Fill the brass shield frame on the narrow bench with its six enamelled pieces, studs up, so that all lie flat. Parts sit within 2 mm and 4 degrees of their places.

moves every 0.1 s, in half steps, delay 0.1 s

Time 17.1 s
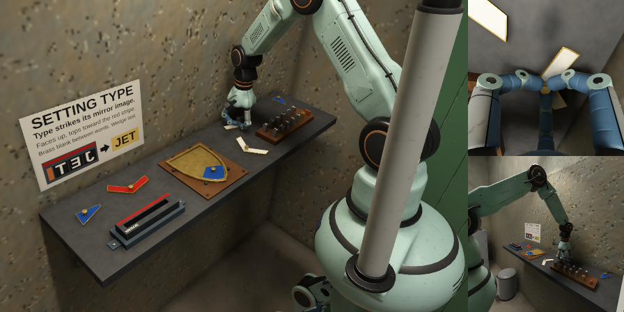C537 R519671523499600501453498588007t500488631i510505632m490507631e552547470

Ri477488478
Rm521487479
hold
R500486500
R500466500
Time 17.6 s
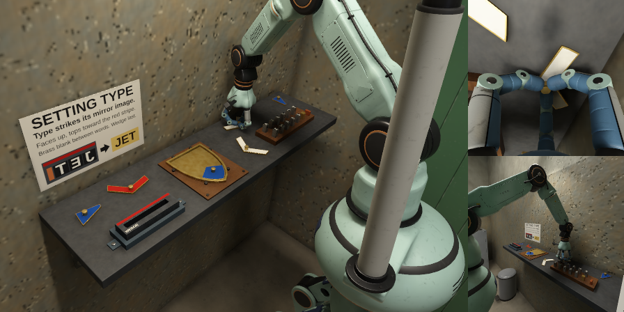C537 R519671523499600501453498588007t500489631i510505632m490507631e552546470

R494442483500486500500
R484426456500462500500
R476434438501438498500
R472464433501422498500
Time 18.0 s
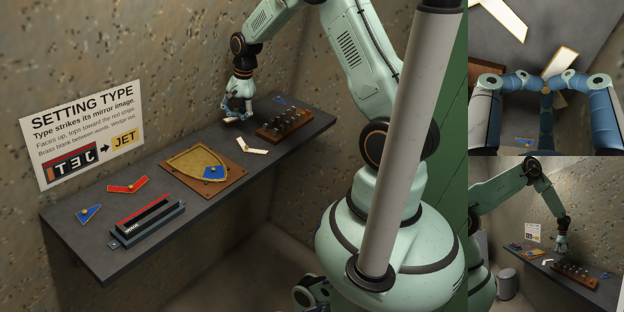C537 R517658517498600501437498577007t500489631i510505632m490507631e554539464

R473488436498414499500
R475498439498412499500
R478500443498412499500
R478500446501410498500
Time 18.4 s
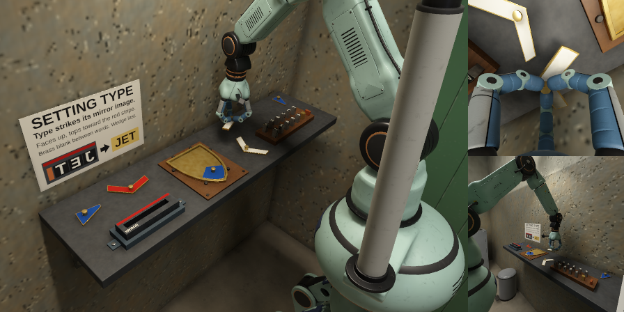C537 R511656503499600501403499524007t500489631i510505632m490507631e553534455

R477500447500410500500
R476498449498410499500
R478498450498412499500
R478500450500412500500
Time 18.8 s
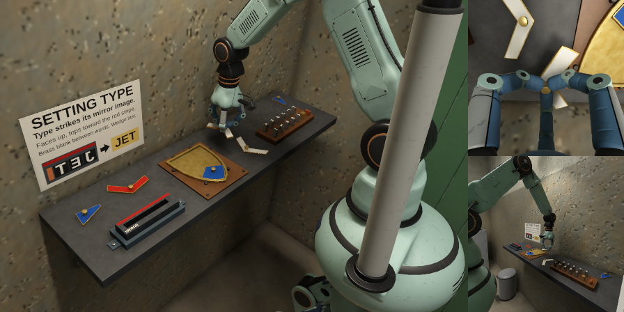C537 R506656491500600501409500458007t500489631i510505632m490507631e551532450

R478500450500412500500
R476498449498410499500
R474498445498410499500
R473500443498410499500
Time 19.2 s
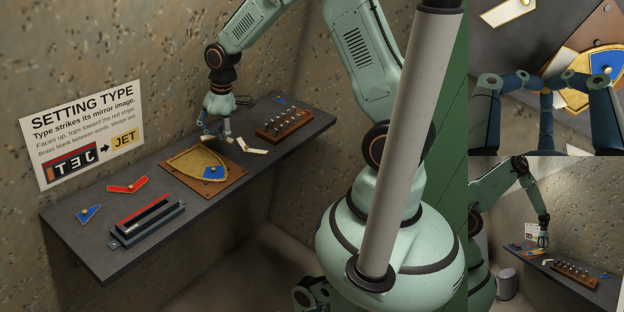C537 R500656479500600500463500407007t500489631i510505632m490507631e549530444

R471504442500414500500
R470510441499420502500m521486479
R472522444497434501500
R478540455498452499500
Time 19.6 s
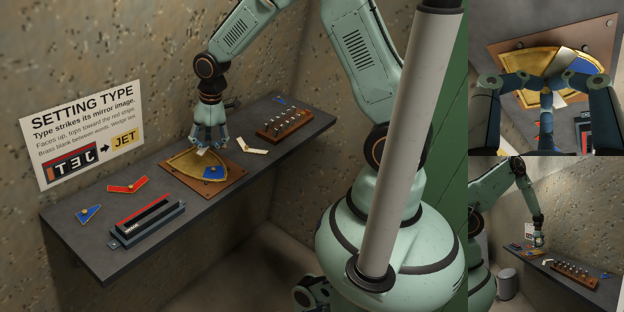C537 R495657468500600500515500401007t500489631i510505632m490507631e546530440

R487546471500472500500
R495538488
R499524497
hold
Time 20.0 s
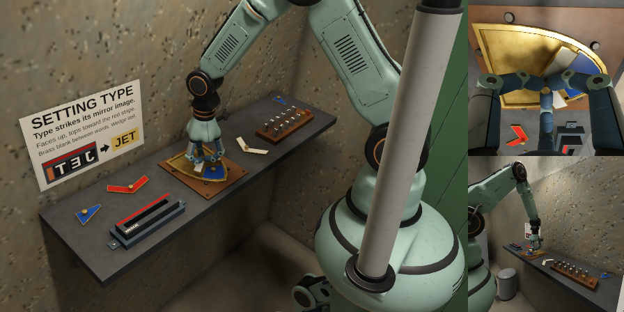C537 R492667463500600500532500405007t500489631i510505632m490507631e539535440

hold
hold
hold
R500502500499500497500
R500506500498500496500
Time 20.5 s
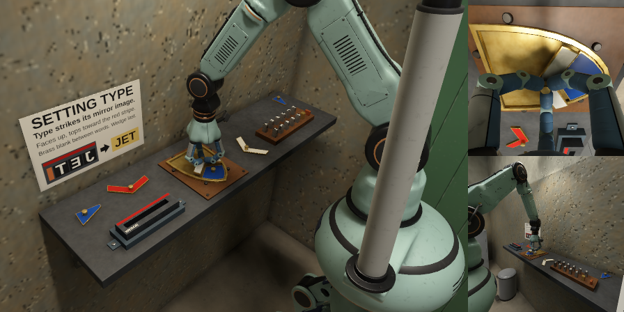C537 R492667463500600500532500405007t500489631i510505632m490507631e539535440

R500508500
R500508500
R501508498
R504506498
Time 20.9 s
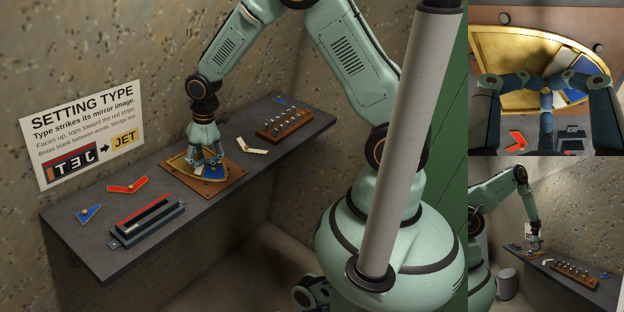C537 R492669462502600499532498405007t500489631i510505632m490507631e538537441

R505504496
R504502498
Rt500516488i476489478m520485479
R501500498
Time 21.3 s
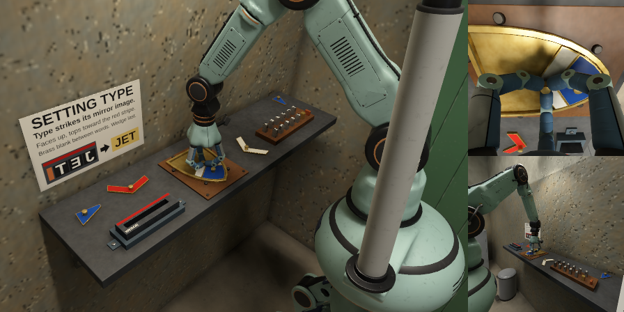C537 R493670462502600499532499405007t500489631i510505632m490507631e538537441

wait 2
Rt500513491i481491484m516488485
Rt500504497i493497495m506495495
Rt500499500i501500500m499500500
Rt500497500i503502500m497502500
Rt500495500i504503500m496503500
Rt500493500i507505500m494504500
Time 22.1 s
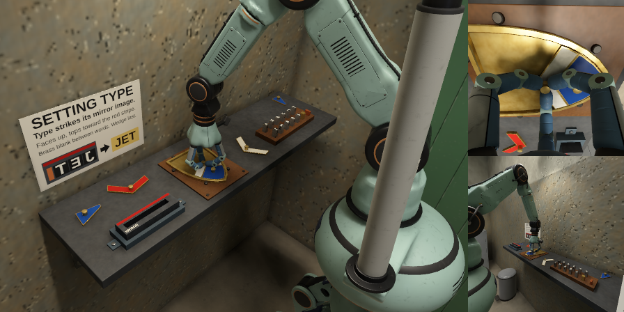C537 R493669462502600499532499405011t500486632i512506632m488508632e538537441

Rt500493501m495502501
Rt500497501i504503501m497501501
R500498500
R500480500
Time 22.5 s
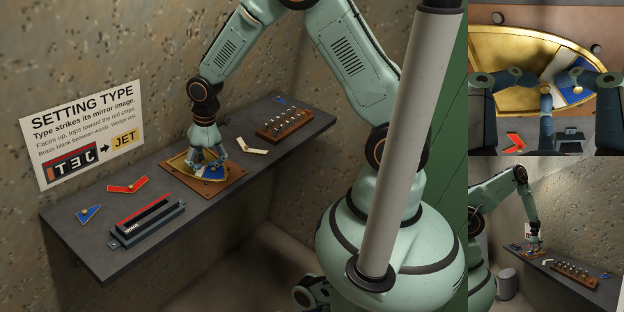C537 R493669462502600499532499405024t500480633i517510633m483510632e538537441

R495460497500502500500
R471440483500510500500
R446436466501522498500
R418456450503538499500
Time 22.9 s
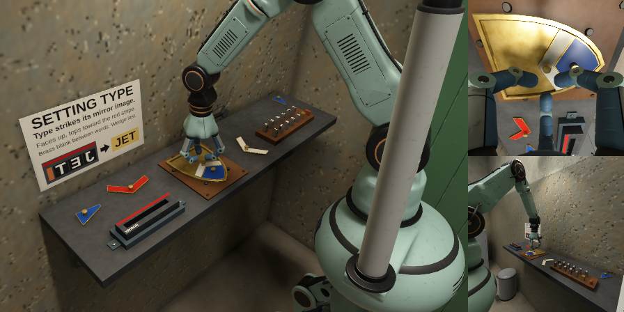C537 R489660459501600499527499404024t500480633i518510633m483510632e541533438

R399484439502554501500
R392498435501564503500
R394502436501566503500
R398506436502560501500
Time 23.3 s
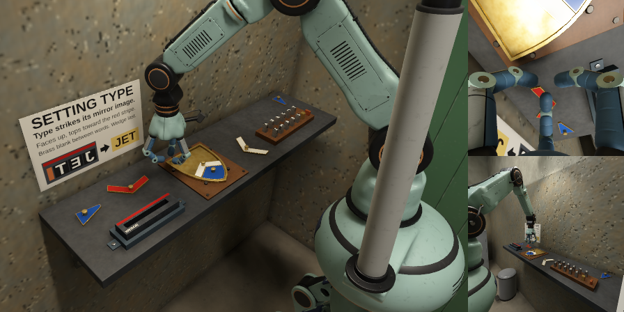C537 R465656445501600500480500402024t500480633i517510633m483510632e530539430

R405512440501552503500
R427530455499538502500
R450544471499522502500
R474544485
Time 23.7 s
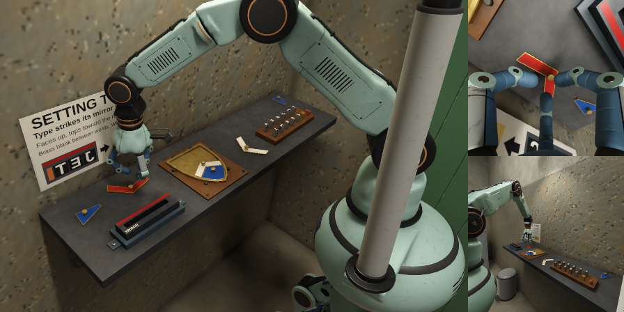C537 R449660435501600500454501411024t500480633i517510633m483510632e522548426

R490532494501502503500
R498518499
hold
R502500501
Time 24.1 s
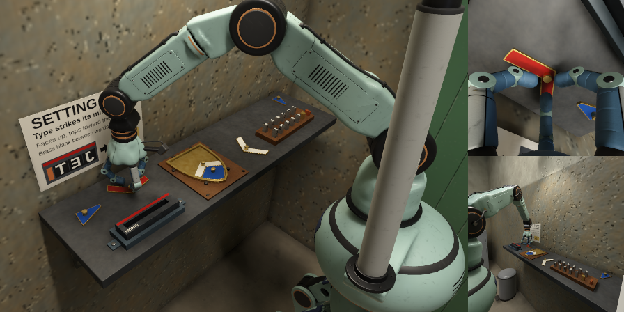C537 R447666434500600500452500412024t500480633i517510633m483510632e517554425

hold
R500502500
R501508498
R499516497500502500500
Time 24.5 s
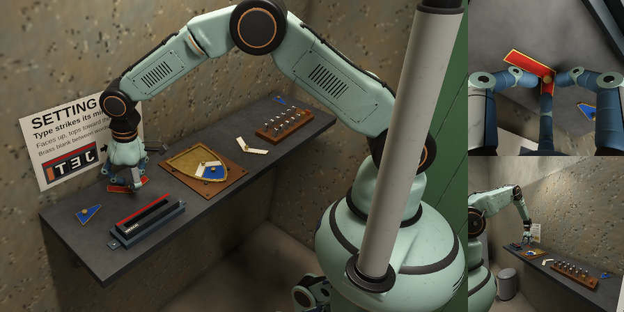C537 R447666434500600500452500412024t500480633i517510633m483510632e517554425

R501520498
R501520498
R500514500
R500508500
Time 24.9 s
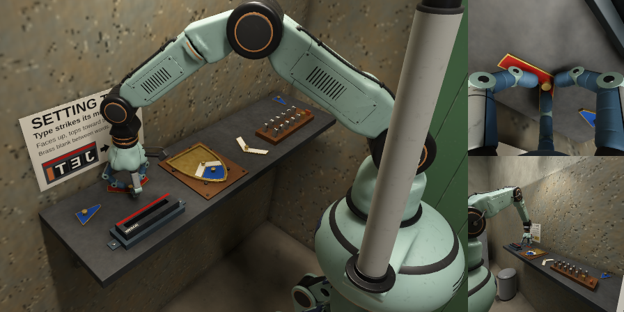C537 R447671434500600500451500413024t500480633i517510633m483510632e516556425

R500504500
hold
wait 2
Rt500505500i495497500m504498500
hold
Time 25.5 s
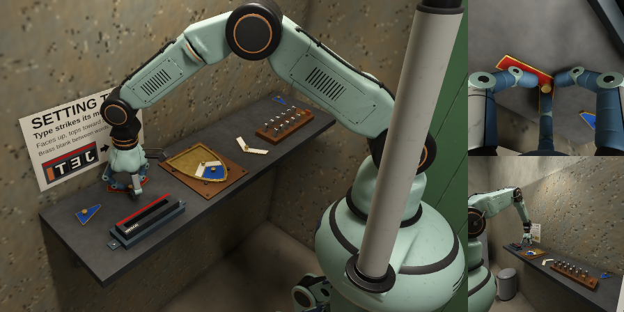C537 R447671434500600500451500413024t500480633i517510633m483510632e516557425

Rt500505500m504498500
Rt500504500i495497500m504497500
Rt500504500i495497500m504497500
Rt500504500i495497500m504497500
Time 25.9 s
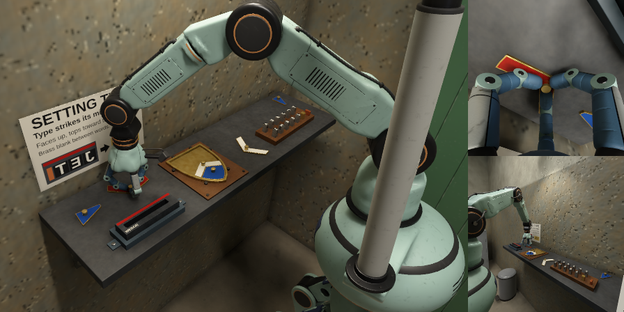C537 R447671434500600500451500413010t500487633i511507633m488507633e516557425

Rt500500499i499499499m501500500
Rt500506495i490494491m510495492
Rt500513489i481489482m518490483
Rt500518485i476487475m523487476
Rt500517487i477487478m522487479
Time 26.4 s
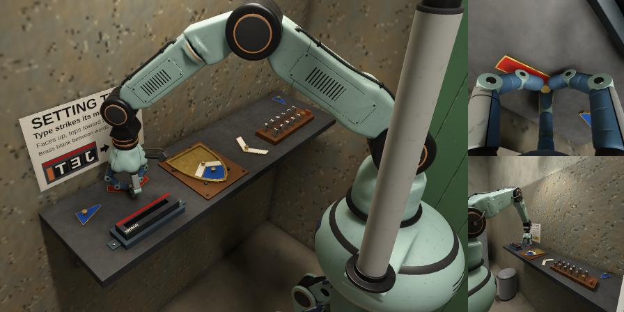C537 R447671434500600500451500413007t500488631i510505632m490506631e516557425

hold
Rt500513491i481489483m519489484
Rt500511492i483491485m516491486
hold
R500488500i483491486
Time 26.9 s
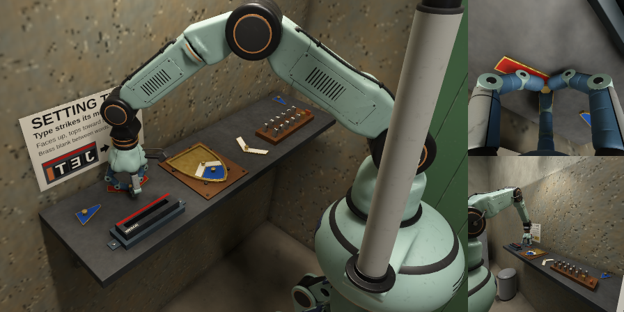C537 R447671434500600500451500413007t500488631i510505632m490506632e516557425

R500468500
R511446509500514500500
R528428523500538500500
R540436535500560500500t500513491i481490483m518490484
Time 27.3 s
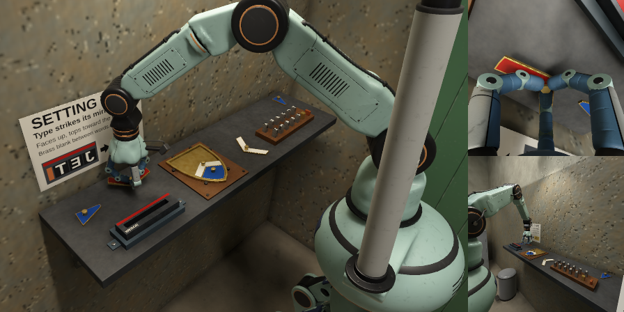C537 R449663435500600500444500417007t500488631i510505632m490506632e518553425

R542462539500576500500t500515489i479489480m520488481
R542484539500584500500t500516487i477488477m522487478
R538496534500584500500
R537498531501586498500
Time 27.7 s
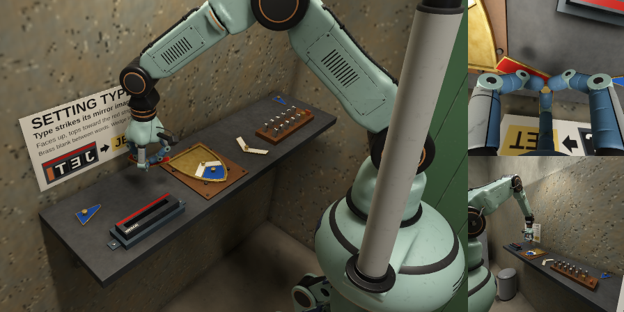C537 R458656443499600500409499459007t500488631i510505632m490506632e526543429

R536500530501586498500
R534498529501586498500
R535500527500586500500
R532500528500586500500
